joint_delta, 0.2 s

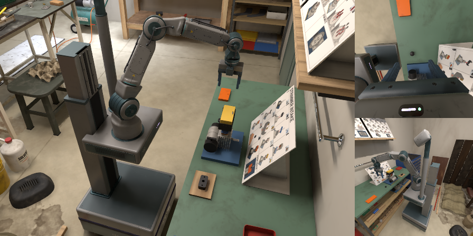R joints -58 24 -40 88 17 73 104, 506 249 218, -1 1 -100, 100 2 -1, 78. Torso joints 383. Base. Camera 621 -967 987, -23 74 -63, 96 30 0

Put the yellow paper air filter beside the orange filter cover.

R540467485501478529453500 B500500500
